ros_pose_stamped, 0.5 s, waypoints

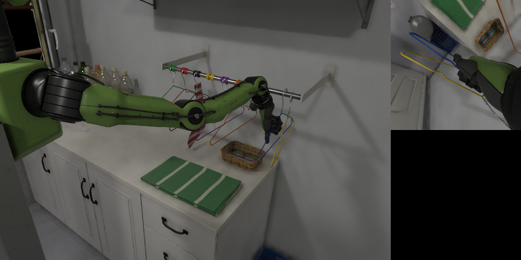R 594 -653 1231, 1 -90 -43, 43 39 -81, 0, tips 54 100 78, 23 46 56, 5 45 53, -13 42 46. Base. Camera -416 -718 1733, 82 35 -46, 40 -92 2
pose: {position: {x: 0.5944, y: -0.6528, z: 1.2308}, orientation: {x: 0.184, y: 0.826, z: -0.519, w: 0.119}}
gripper: {position: 0.0000}
thumb: {thumb_x: 0.0542, thumb_y: 0.0999, thumb_z: 0.0778}
index: {index_x: 0.0228, index_y: 0.0464, index_z: 0.0559}
middle: {middle_x: 0.0050, middle_y: 0.0448, middle_z: 0.0531}
ring: {ring_x: -0.0125, ring_y: 0.0421, ring_z: 0.0464}
base: {forward: 0.0000, left: 0.0000, turn_left: 0.000}

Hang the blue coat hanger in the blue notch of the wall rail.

pose: {position: {x: 0.6053, y: -0.6146, z: 1.2322}, orientation: {x: 0.190, y: 0.831, z: -0.509, w: 0.118}}
thumb: {thumb_x: 0.0548, thumb_y: 0.1001, thumb_z: 0.0777}
index: {index_x: 0.0231, index_y: 0.0487, index_z: 0.0554}
middle: {middle_x: 0.0050, middle_y: 0.0473, middle_z: 0.0519}
ring: {ring_x: -0.0127, ring_y: 0.0442, ring_z: 0.0455}
